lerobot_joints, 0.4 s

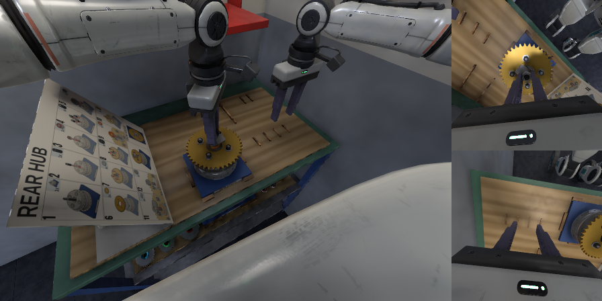R joints 107 65 -105 96 97 -89 26, 463 -379 144, 0 0 -100, -8 100 0, 54. L joints 108 -13 -103 63 113 -84 127, 442 -126 165, 0 0 -100, -82 58 0, 23. Torso joints 339. Base. Head -24 52. Camera 139 -30 501, 57 -25 -79, -40 -92 0
{"right_j1.pos": 107.2, "right_j2.pos": 64.9, "right_j3.pos": -105.3, "right_j4.pos": 96.3, "right_j5.pos": 97.1, "right_j6.pos": -89.5, "right_j7.pos": 25.8, "right_grip.pos": 42, "left_j1.pos": 107.6, "left_j2.pos": -12.9, "left_j3.pos": -102.7, "left_j4.pos": 62.8, "left_j5.pos": 113.0, "left_j6.pos": -83.8, "left_j7.pos": 127.1, "left_grip.pos": 18, "t1.pos": 338.8, "forward.pos": 0.0, "left.pos": 0.0, "turn_left.pos": 0.0, "pan.pos": -23.8, "tilt.pos": 51.8}

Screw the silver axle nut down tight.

{"right_j1.pos": 107.2, "right_j2.pos": 64.9, "right_j3.pos": -105.3, "right_j4.pos": 96.3, "right_j5.pos": 97.2, "right_j6.pos": -89.6, "right_j7.pos": 25.8, "right_grip.pos": 42, "left_j1.pos": 105.5, "left_j2.pos": -12.1, "left_j3.pos": -99.7, "left_j4.pos": 63.2, "left_j5.pos": 109.6, "left_j6.pos": -85.4, "left_j7.pos": 80.5, "left_grip.pos": 0, "t1.pos": 338.1, "forward.pos": -0.1, "left.pos": 0.0, "turn_left.pos": 0.0, "pan.pos": -23.7, "tilt.pos": 51.8}
